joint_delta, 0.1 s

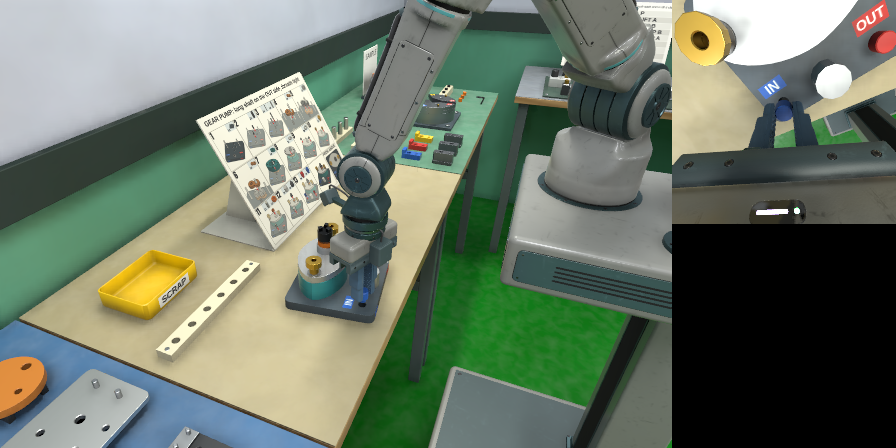R joints -57 44 -20 122 42 21 23, 378 264 52, 0 0 -100, -36 -93 0, 19. Torso joints 614. Base. Camera 177 831 550, 34 -78 -52, -92 -40 0

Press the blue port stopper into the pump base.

R507506507499504493495492 B500500500
